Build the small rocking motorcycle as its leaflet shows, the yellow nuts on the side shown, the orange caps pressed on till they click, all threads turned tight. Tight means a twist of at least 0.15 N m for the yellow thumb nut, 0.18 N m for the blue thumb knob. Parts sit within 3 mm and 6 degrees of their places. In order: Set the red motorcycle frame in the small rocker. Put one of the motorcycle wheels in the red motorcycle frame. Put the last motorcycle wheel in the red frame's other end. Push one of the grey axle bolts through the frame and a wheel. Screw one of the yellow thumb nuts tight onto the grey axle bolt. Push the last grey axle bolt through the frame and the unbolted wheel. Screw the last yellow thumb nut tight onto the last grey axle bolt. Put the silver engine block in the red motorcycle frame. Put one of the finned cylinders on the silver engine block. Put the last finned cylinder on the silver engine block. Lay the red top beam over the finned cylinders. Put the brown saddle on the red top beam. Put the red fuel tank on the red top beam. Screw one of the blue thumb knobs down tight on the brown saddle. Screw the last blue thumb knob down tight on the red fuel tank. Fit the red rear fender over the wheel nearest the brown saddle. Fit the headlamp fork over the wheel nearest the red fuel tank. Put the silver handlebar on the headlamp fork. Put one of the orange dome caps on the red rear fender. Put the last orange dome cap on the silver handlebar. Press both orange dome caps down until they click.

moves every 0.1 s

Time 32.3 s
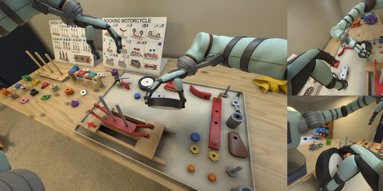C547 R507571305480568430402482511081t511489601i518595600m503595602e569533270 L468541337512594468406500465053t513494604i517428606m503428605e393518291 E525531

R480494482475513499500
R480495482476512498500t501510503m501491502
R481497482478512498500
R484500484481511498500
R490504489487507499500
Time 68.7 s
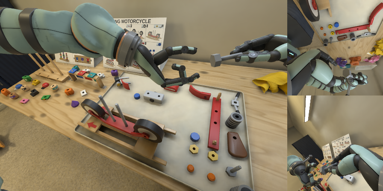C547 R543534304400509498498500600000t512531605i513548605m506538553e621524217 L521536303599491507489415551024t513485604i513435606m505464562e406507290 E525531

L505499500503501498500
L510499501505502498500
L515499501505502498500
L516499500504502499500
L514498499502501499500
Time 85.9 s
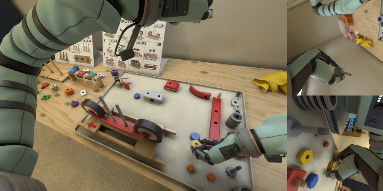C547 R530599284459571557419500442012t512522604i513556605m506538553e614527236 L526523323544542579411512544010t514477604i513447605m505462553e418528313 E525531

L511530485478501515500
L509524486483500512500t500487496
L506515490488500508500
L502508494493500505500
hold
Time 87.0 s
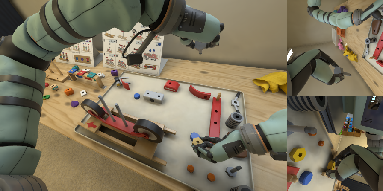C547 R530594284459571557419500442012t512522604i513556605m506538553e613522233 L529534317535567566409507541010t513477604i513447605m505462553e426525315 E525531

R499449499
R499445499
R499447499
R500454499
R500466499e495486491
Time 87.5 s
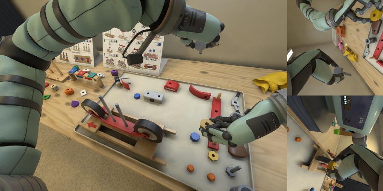C547 R530564284459571557419500442012t512522604i513556605m506538553e612508223 L530534317535567566409507541010t513477604i513447605m505462553e426526315 E525531

R499479500
R499490500
hold
hold
B500501501
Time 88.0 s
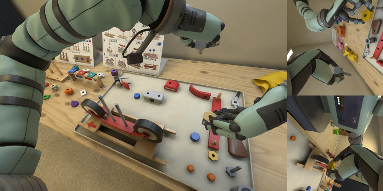C547 R530559284459571557419500442012t512522604i513556605m506538553e611505221 L529534317535567566409507541010t513477604i513447605m505462553e426525315 E525531

B497506505
R499498499 B491516513
B485527522
B480536530
B475544536
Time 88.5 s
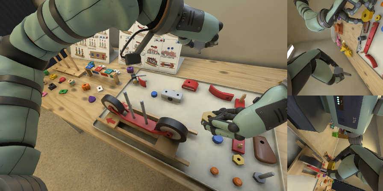C547 R529559284459571557419500442012t512522604i513556605m506538553e613504220 L529533317535567566409507541010t513477604i513447605m505462553e429525315 E525531

B472550540
B470553543
B469553544
B471551542
B474546538
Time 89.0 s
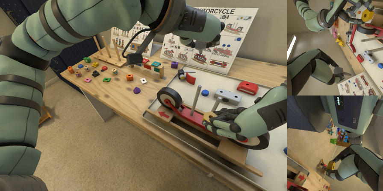C547 R530559284459571557419500442012t512522604i513556605m506538553e615505219 L530533317535567566409507541010t513477604i513447605m505462553e432525316 E525531

B477539533
B482531526
B489521517
B495510508
hold
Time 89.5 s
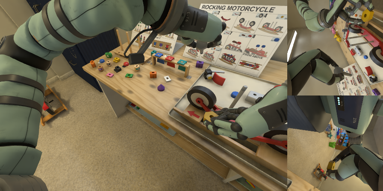C547 R531559284459571557419500442012t512522604i513556605m506538553e613505221 L530534318535567566409507541010t513477604i513447605m505462553e428526315 E525531

hold
hold
hold
E499500
E486500
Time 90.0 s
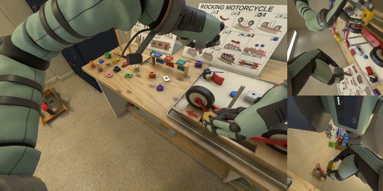C547 R530559284459571557419500442012t512522604i513556605m506538553e611505222 L529533317535567566409507541010t513477604i513447605m505462553e426525314 E525531

Rt500513497 L501499499 E460500
E426500
E395500
E376500
E373500
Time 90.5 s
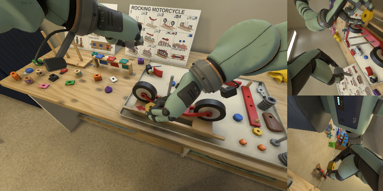C549 R501558291438571533453500412012t511522604i513556605m506538553e602504271 L486533321502567574400507497010t513477604i513447605m505462553e394525272 E497531

E385500
E413500
E448500
hold
hold
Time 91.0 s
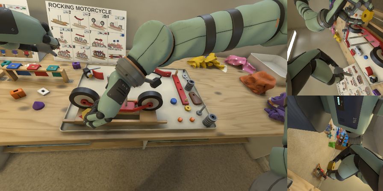C547 R478558287430571509487500401012t511522604i513556605m506538553e579504303 L454533309476567570408507462010t513477604i513447605m505462553e385525232 E476531

hold
hold
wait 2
R504500503497501499500
R509502509493502498500 L501499499
R517505516488504495500 L506503498501501502500
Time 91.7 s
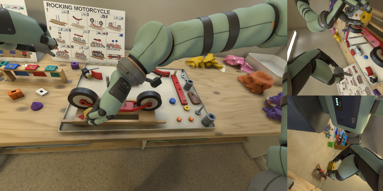C547 R480559289431573506486495401012t511522604i513556605m506538553e581506304 L453533309476567570408507461010t513477604i513447605m505462553e385525231 E475531

R523507523482506493500t502514497 L512509497503503506500t502486496i502512496
R527507528478507492500 L522517495505506510500
R530506531476507491500 L531525493507508514500
R531504532476508491500 L537531492508510517500
R530502532476508491500 L541534491509511519500
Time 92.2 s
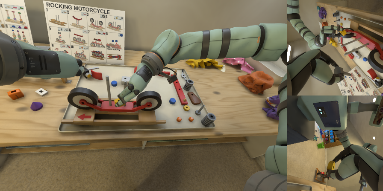C547 R495563304442580482470459414012t512522605i513556605m506538553e589515305 L466545307472553580404490473010t513477604i514446605m505462553e390528241 E475531

R530501532476508491500e501510504 L542535490510511520500
R530502532476508491500 L542536489510511520500
R530502531476508491500 L542536489510512520500
R530502531475507490500 L541536490509512520500
R530502532475507490500 L540536491509511520500
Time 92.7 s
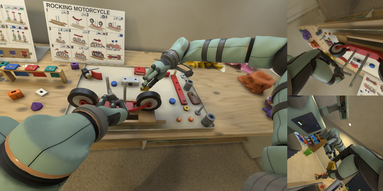C547 R511565320450575457452434442012t512522605i513556605m506538553e590522307 L487563303474528593409460487010t513477604i514446605m505462553e408537261 E475531

R529502531476508491500 L540536490510511520500
R529502530476508491500 L540535490510511519500
R529504529476507491500e488519511 L539534490509511519500
R525511526479506492500e486522511 L534531493508510518500
R520518520483505493500e487526511 L528526498507509515500
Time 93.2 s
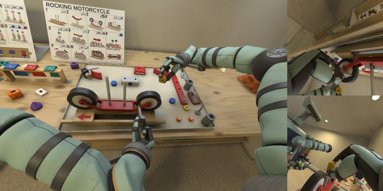C547 R529567338453555431433427487012t512522605i513556605m506538553e587531311 L512584299490500600431428493010t513477604i514446605m505462553e434546272 E475531

R513525510489504495500e489524509 L520518503504507510500
R506530501494502498500 L511510506502504506500
R501524493 L503503506
R500515488500500499500 L500500504
R500506488
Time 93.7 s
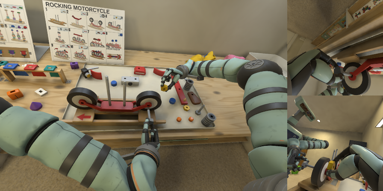C547 R533580339452548427430429498012t512522605i513556605m506538553e585539313 L518590302497495600438421494010t513477604i514446605m505462553e441547272 E475531

R500500491
Rt503514496 L499498499
R499498498
hold
hold
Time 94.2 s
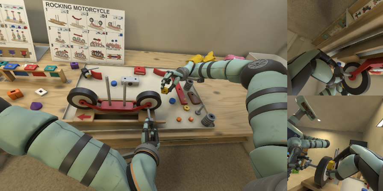C547 R533581337453549427430429498012t513522605i513556605m506538553e586539312 L518590302497495600438422495010t513477604i514446605m505462553e441547273 E475531

hold
hold
R499497497
R498497497 L499498498
hold
hold
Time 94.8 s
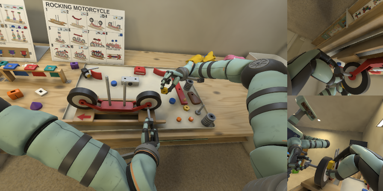C547 R533581337453549427430429498012t513522605i513556605m506538553e587538312 L518589302497495600438422495010t513477604i514446605m505462553e440547273 E475531

hold
R499498494
R499498490501499500500t500514496
R500497485
R500498481501499501500
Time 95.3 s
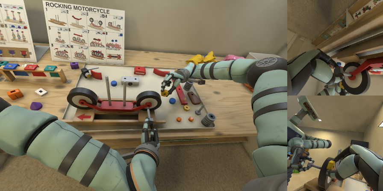C547 R533581332453549427430429497012t512522605i513556605m506538553e589536311 L518589302497495600438422495010t513477604i514446605m505462553e441547272 E475531

R499498484501498501500
R498498490
R498499495501500500500
R498499498
hold
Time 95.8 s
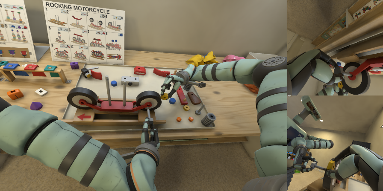C547 R532581329454550427431428495012t512522605i513556605m506538553e591535310 L518589302497495600438422495010t513477604i514446605m505462553e440547273 E475531

R498498498
hold
R499499498
hold
hold
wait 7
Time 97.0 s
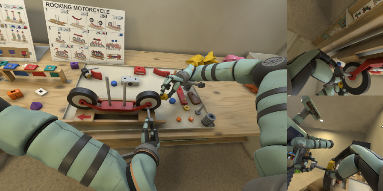C547 R532581329454550427431428495012t512522605i513556605m506538553e591535310 L518589302497495600438422495010t513477604i514446605m505462553e440547273 E475531

L499498500501501500500
L499498502501502500500
L500498502500503500500
L500498502
L499498503500501500500
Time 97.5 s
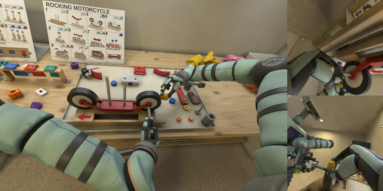C547 R532581329454550427431428495012t512522605i513556605m506538553e591535310 L518589304501495600438422496010t513477604i514446605m505462553e439546272 E475531

R499498499 L499498504
L499498504
R499498498 L500499503
L500499503
L499498503
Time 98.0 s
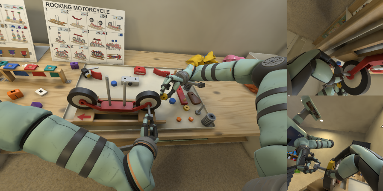C547 R532581329454550427431428495012t512522605i513556605m506538553e591535310 L518589306501495600438421497010t513477604i514446605m505462553e439545272 E475531

L499498502
L499498501
hold
hold
hold
L500499500
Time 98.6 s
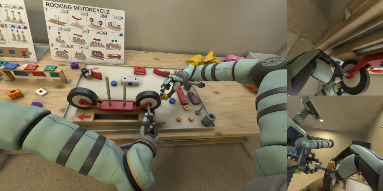C547 R532581329454550427431428495012t512522605i513556605m506538553e591535310 L517589307501495600438421497010t513477604i514446605m505462553e438545272 E475531

L500499501
L500498502
L500498503
L499499504
R501497499 L499499505
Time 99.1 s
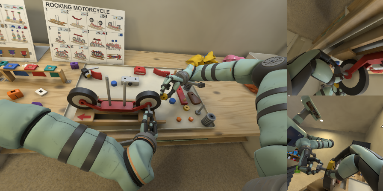C547 R532581329454550427431428495012t512522605i513556605m506538553e591535310 L518589310501495600438421496010t513477604i514446605m505462553e438545272 E475531

R502497501 L499498506
R503497504 L499498506
R501497509500499500500 L499498506
R499497514 L499498507
R495499513500500496500 L499498506
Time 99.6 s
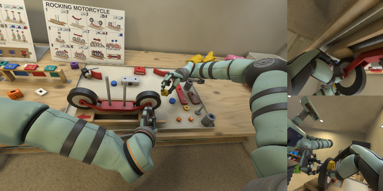C547 R533581334455550426430429494012t512522605i513556605m506538553e588537311 L517589314501495600438421497010t513477604i514446605m505462553e438544272 E475531

R490501510500501492500 L499499504
R485503505501501488500 L499498503
R481505501501501484500 L500498501
R480505499501501482500e488494504 Lt503487496
R479505498501501481500e490496503 Le501497500
